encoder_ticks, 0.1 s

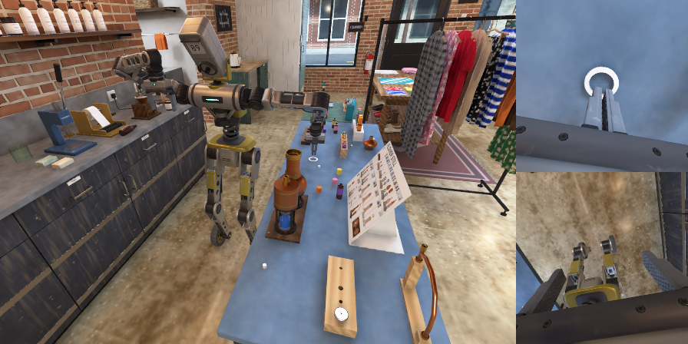R joints 133 41 -95 114 -50 99 -106, 315 -134 436, 0 0 -100, 0 -100 0, 110. L joints 141 87 74 104 98 55 -4, -191 481 50, 0 0 -100, -18 98 0, 4. Torso joints 453. Base. Camera 1204 679 751, -79 -33 -51, -36 93 -4
3565,2516,973,3341,1476,3170,847,110,3652,3043,2895,3235,3161,2676,2003,4,453,0,0,2048

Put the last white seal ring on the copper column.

3565,2516,973,3342,1476,3170,847,110,3666,3075,2913,3205,3181,2646,1995,7,453,0,0,2048
